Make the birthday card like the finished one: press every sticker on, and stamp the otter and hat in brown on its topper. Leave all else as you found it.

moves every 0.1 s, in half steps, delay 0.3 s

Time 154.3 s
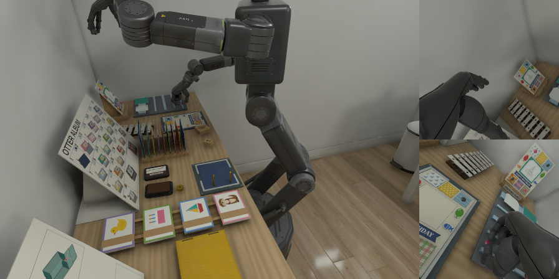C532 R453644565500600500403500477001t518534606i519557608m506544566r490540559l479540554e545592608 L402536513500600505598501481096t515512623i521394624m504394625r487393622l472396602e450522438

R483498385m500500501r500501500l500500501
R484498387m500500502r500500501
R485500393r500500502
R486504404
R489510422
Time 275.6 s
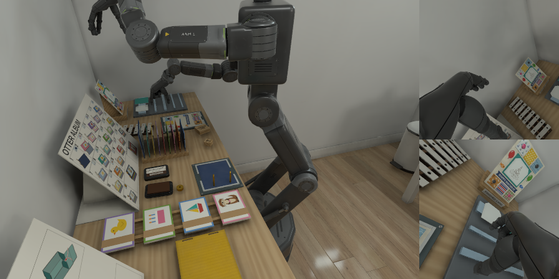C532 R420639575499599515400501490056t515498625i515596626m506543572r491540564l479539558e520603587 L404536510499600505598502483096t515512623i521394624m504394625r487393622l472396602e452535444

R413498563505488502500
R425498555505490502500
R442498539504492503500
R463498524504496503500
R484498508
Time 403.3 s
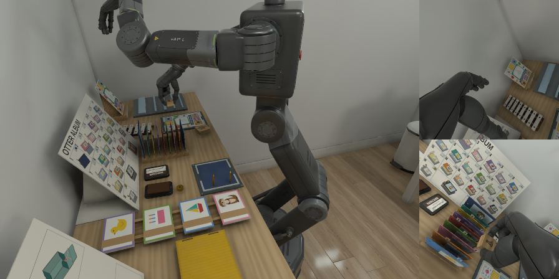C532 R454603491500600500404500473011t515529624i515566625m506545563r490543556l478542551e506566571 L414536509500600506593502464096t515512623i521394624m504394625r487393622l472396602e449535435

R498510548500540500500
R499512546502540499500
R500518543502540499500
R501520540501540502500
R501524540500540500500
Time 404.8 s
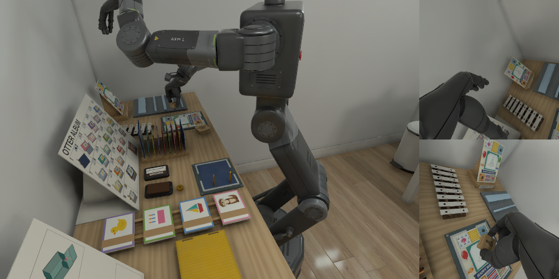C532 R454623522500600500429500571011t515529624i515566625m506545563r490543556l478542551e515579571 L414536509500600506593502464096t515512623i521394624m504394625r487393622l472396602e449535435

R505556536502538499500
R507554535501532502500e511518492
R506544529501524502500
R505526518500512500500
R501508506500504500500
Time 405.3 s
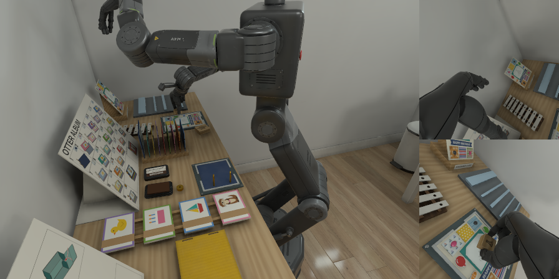C532 R455636531500600500456500590011t515529624i515566625m506545563r490543556l478542551e518585568 L414536509500600506593502464096t515512623i521394624m504394625r487393622l472396602e449535435

hold
hold
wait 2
R501496497
R500496496
hold
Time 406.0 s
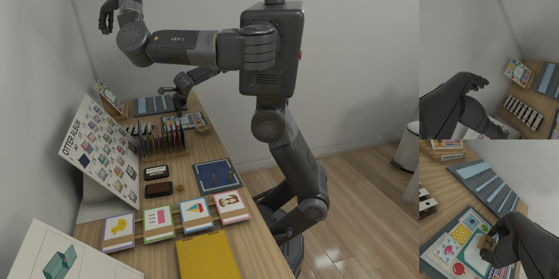C532 R455640534500600500461500592011t515529624i515566625m506545563r490543556l478542551e519586568 L414536509500600506593502464096t515512623i521394624m504394625r487393622l472396602e449535435

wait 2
R500504496500510500500
R499510494502518499500
R496516493502522499500
R497516495502520499500
R500514496500512500500
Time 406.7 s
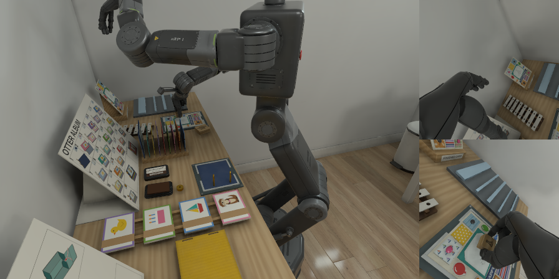C532 R455640533500600500465500594011t515529624i515566625m506545563r490543556l478542551e518587565 L414536509500600506593502464096t515512623i521394624m504394625r487393622l472396602e449535435

R501512497
R502510499
R502510499
R502508499
R501508497
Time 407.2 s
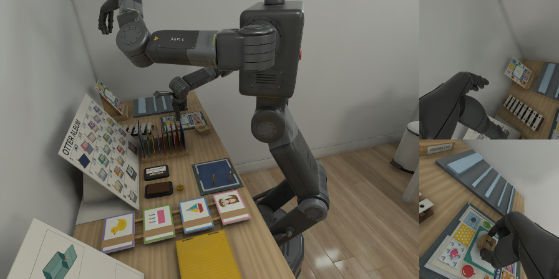C532 R454645532501600500476500597011t515529624i515566625m506545563r490543556l478542551e517590562 L414536509500600506593502464096t515512623i521394624m504394625r487393622l472396602e449535435

hold
hold
hold
R502494499
R504480495
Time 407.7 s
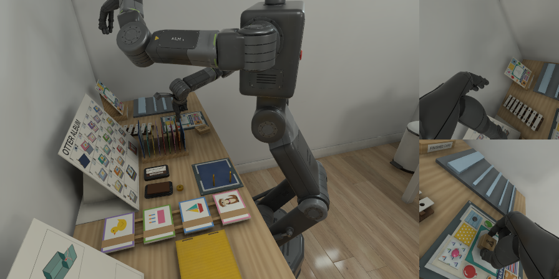C532 R454646532500600500476500597011t515529624i515566625m506545563r490543556l478542551e517590561 L414536509500600506593502464096t515512623i521394624m504394625r487393622l472396602e449535435

R516466478
R529458460e491496496
R544464437e466470500
R552472423e437436501
R557480419e423422491
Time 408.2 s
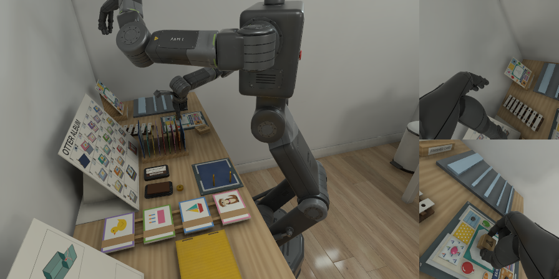C532 R456641529500600500475500597011t515529624i515566625m506545563r490543556l478542551e516590561 L414536509500600506593502464096t515512623i521394624m504394625r487393622l472396602e449535435

R557486423e426428475
R553490432e439446466
R543490444499502498500e455462465
R527492466e472478476
R511496487
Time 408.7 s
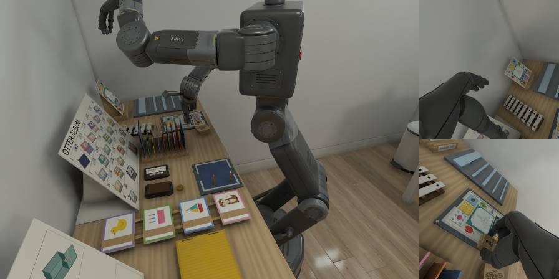C532 R470636510500600501475499597011t515529624i515566625m506545563r490543556l478542551e501575557 L414536509500600506593502464096t515512623i521394624m504394625r487393622l472396602e449535435

R504498498
hold
hold
R508496489500488500500
R513494482500474500500
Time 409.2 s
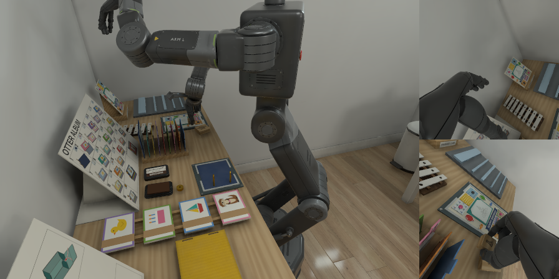C532 R473635506500600500476500597011t515529624i515566625m506545563r490543556l478542551e497572554 L414536509500600506593502464096t515512623i521394624m504394625r487393622l472396602e449535435

R514494479500464500500
R514496484500462500500
R512498485500460500500e492478506
R510498486500460500500
R510498486500460500500
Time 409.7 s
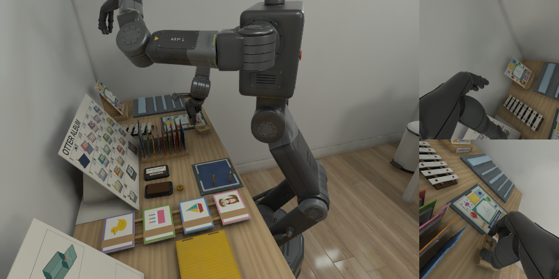C532 R475635503501600500456500590011t515529624i515566625m506545563r490543556l478542551e496570555 L414536508500600506593502464096t515512623i521394624m504394625r487393622l472396602e449535435

R511498487500458500500
R510498488500458500500
R510498488500458500500e495472512
R510498488500460500500e495472512
R508496489500460500500e498472513
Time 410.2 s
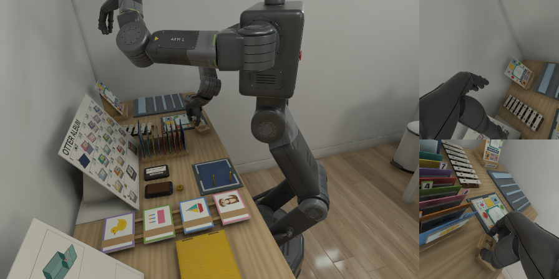C532 R478635499501600500427500568011t515529624i515566625m506545563r490543556l478542551e495565557 L414536509500600506593502464096t515512623i521394624m504394625r487393622l472396602e449535435

R510498488498460501500e498472514
R508498489498460501500e501474515
R511498490500460500500e501476515
R510498488500460500500e501474515
R510498488500458500500
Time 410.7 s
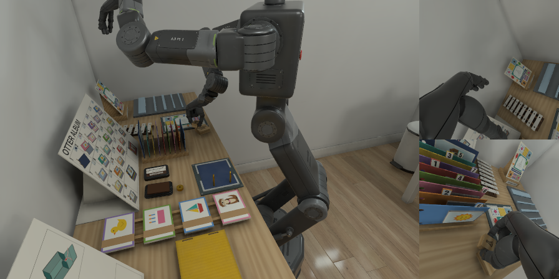C532 R479635497500600500408500539011t515529624i515566625m506545563r490543556l478542551e494558559 L414536509500600506593502464096t515512623i521394624m504394625r487393622l472396602e449535435

R508498489500458500500
R509498491500460500500
R508498489500460500500e517494529
R508498489500460500500e525504534
R510498488499460498500e528506537
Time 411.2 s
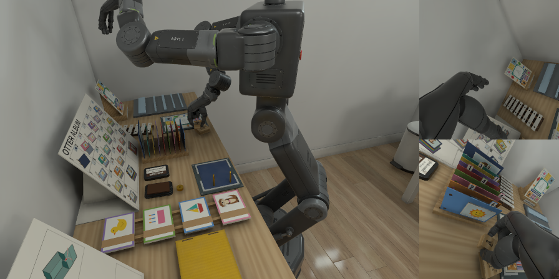C532 R481635494500600501400500504011t515529624i515566625m506545563r490543556l478542551e495552563 L414536509500600506593502464096t515512623i521394624m504394625r487393622l472396602e449535435

R511498490499460498500e526500532
R508498489498460501500e526500532
R508498489498458501500e519492524
R508498489500460500500e510484515
R510498488500460500500e510486515
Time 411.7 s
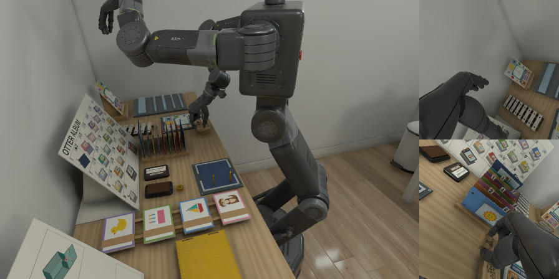C532 R483635492501600501405501469011t515529624i515566625m506545563r490543556l478542551e501553571 L414536509500600506593502464096t515512623i521394624m504394625r487393622l472396602e449535435

R509500486500460500500e509490513
R509500486500458500500e501482506
R509498486500458500500e491470496
R511500487500460500500e483462489
R510500486500460500500e481464485
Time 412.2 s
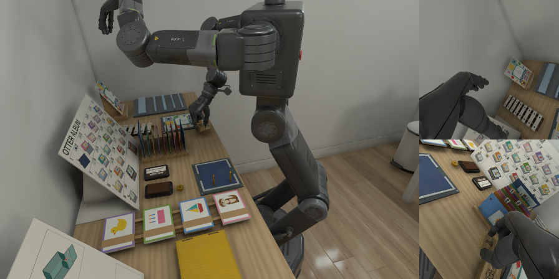C532 R485635489500600501422501437011t515529624i515566625m506545563r490543556l478542551e503550574 L414536509500600506593502464096t515512623i521394624m504394625r487393622l472396602e449535435

R512502485500460500500e478466480
R513502482499460498500
R520508474499464498500
R524516465500472500500
R526538464500484500500
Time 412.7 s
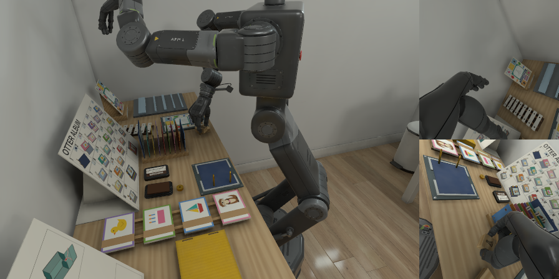C532 R488636486500600501449501414011t515529624i515566625m506545563r490543556l478542551e498541570 L414536509500600506593502464096t515512623i521394624m504394625r487393622l472396602e449535435

R523554470
R514552484
R506534495
R502516499
hold
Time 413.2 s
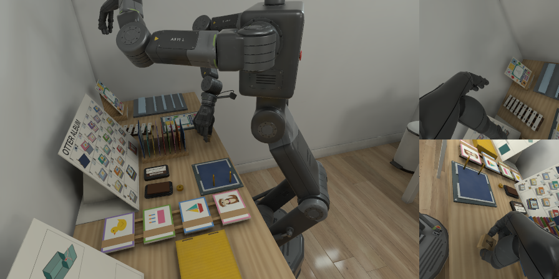C532 R493645478501600501461501408011t515529624i515566625m506545563r490543556l478542551e495550563 L414536508500600506593502464096t515512623i521394624m504394625r487393622l472396602e449535435

hold
hold
Rt502514496i502485496
Rt501500500i500499500
Rt500499500i500501500
Rt499499500i500501500
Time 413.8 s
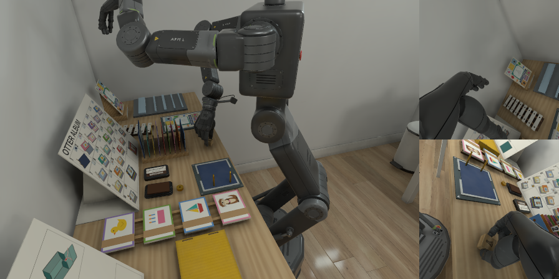C532 R493648478500600501461501408011t515529624i515566625m506545563r490543556l478542551e495553563 L414536509500600506593502464096t515512623i521394624m504394625r487393622l472396602e449535435

Rt499499500i500502500
Rt500498500i500502500
Rt500491500i500508500m500499504r500498504l500498502
Rt500492500i500507500m500499506r500499503l500499503
Rt500495500i500504500m500500506r500498507l501498506
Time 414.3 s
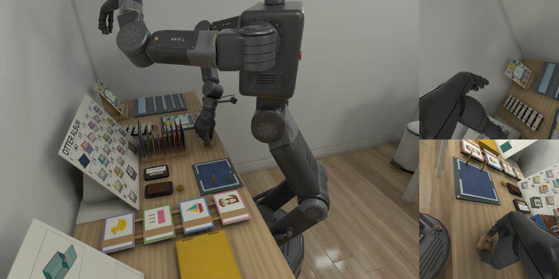C532 R493648478500600501461501408016t515526625i515569626m506545563r490543556l478542551e495553563 L414536509500600506593502464096t515512623i521394624m504394625r487393622l472396602e449535435

Rm500500506r500500504
Rm500500505r500500504l500500503
Rm500499504r500500502l500500502
R502490499r500500502l500500502
R502476499
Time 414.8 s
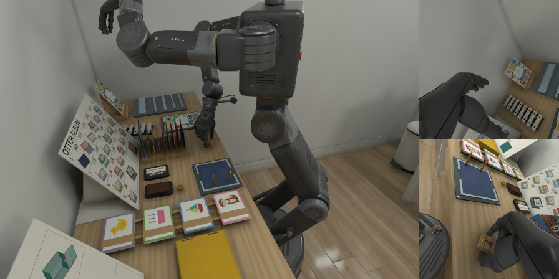C532 R493648479500600501461501408026t515519625i515575626m506544572r490542563l479539557e495553563 L414536509500600506593502464096t515512623i521394624m504394625r487393622l472396602e449535435

R504456498m500500501r500499501
R505438497r500499501e490442498
R512420494
R520410492
R536412486
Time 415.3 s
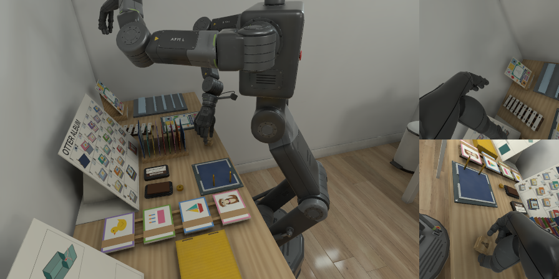C532 R493640478500600500461500408025t515519625i515575626m506543574r490541565l478539559e494546564 L414536509500600506593502464096t515512623i521394624m504394625r487393622l472396602e449535435

R553426481
R566450479e492488489
R566474479e489514483
R550492483
R524498490
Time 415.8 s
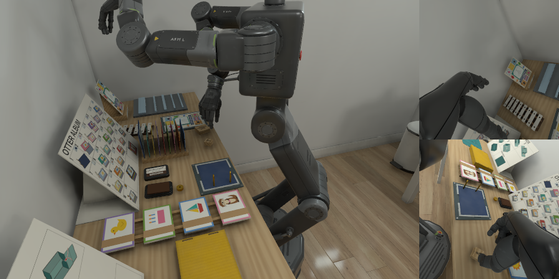C532 R503621475500600501461500408025t515519625i515575626m506543574r490540565l478539559e493534563 L414536509500600506593502464096t515512623i521394624m504394625r487393622l472396602e449535435

hold
hold
hold
hold
R504500498
hold
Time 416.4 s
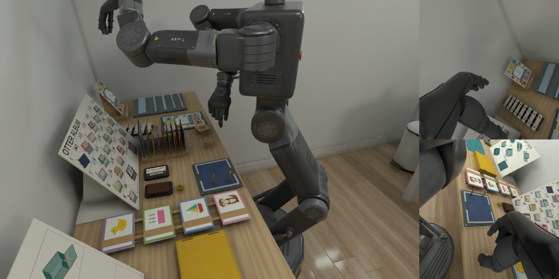C532 R509620473500600501461501408025t515519625i515575626m506543574r490540565l478539559e492537561 L414536509500600506593502464096t515512623i521394624m504394625r487393622l472396602e449535435

hold
R502500499
hold
hold
hold
R502498499
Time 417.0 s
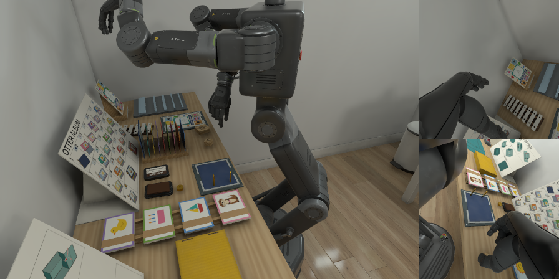C532 R509620473500600501461501408025t515519625i515575626m506543574r490540565l478539559e492537561 L414536509500600506593502464096t515512623i521394624m504394625r487393622l472396602e449535435

hold
hold
hold
hold
hold
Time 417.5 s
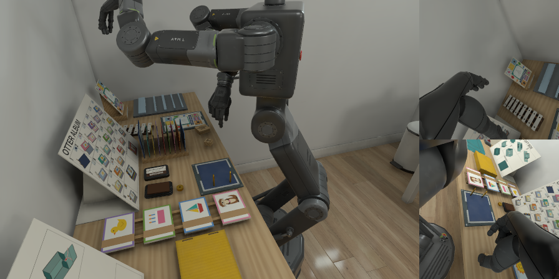C532 R509620473500600501461501408025t515519625i515575626m506543574r490540565l478539559e492537561 L414536509500600506593502464096t515512623i521394624m504394625r487393622l472396602e449535435

done
